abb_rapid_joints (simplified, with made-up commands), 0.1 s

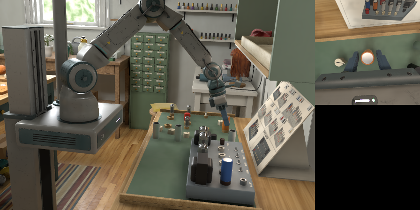R joints -42 44 -23 99 21 22 8, 618 231 59, 35 1 -94, 3 -100 0, 44. Torso joints 568. Base. Camera 545 -1118 496, -16 95 -28, 98 17 4
MoveAbsJ [-42.3,44.2,-23.5,99.1,21.1,21.7,7.5], v10, fine, tool0;
g_MoveTo 43.6;
Set_torso [567.6];
Set_base [0.0,0.0,0.0];

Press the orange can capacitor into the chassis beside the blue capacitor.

MoveAbsJ [-42.5,44.4,-23.8,99.0,21.2,21.8,8.0], v20, fine, tool0;
g_MoveTo 3.6;
